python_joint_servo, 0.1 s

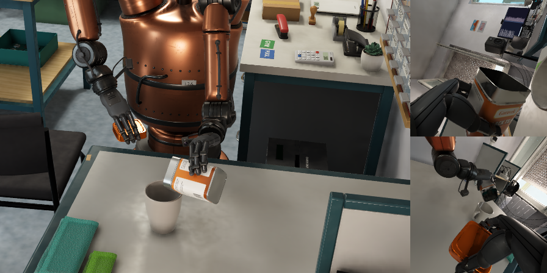R joints 5 58 1 99 -89 -15 61, 527 -47 158, -16 29 -94, 87 49 0, 76, tips 12 -6 104, 18 83 106, 3 82 105, -10 83 102. L joints -9 84 -30 72 1 -60 -9, 733 158 182, 78 15 -61, -63 29 -72, 70, tips 12 5 104, 17 -80 107, 3 -76 105, -11 -76 102. Torso joints 247. Camera 1882 276 985, -85 -8 -52, -13 99 5
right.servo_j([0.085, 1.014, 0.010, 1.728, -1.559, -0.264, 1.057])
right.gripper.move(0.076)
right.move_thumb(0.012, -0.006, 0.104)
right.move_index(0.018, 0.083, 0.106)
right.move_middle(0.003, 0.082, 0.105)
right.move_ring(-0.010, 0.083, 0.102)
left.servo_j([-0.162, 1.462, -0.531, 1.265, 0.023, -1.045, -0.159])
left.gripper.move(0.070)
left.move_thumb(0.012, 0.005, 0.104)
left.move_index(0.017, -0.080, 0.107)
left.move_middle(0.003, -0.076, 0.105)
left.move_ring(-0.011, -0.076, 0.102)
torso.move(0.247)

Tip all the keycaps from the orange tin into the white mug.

right.servo_j([0.085, 1.013, 0.010, 1.729, -1.557, -0.264, 1.055])
right.gripper.move(0.062)
right.move_thumb(0.013, 0.048, 0.097)
right.move_index(0.017, 0.051, 0.106)
right.move_middle(0.004, 0.063, 0.103)
right.move_ring(-0.010, 0.072, 0.103)
left.servo_j([-0.215, 1.487, -0.569, 1.284, 0.093, -1.101, -0.298])
left.gripper.move(0.055)
left.move_thumb(0.016, -0.051, 0.094)
left.move_index(0.016, -0.055, 0.108)
left.move_middle(0.004, -0.060, 0.103)
left.move_ring(-0.011, -0.073, 0.102)
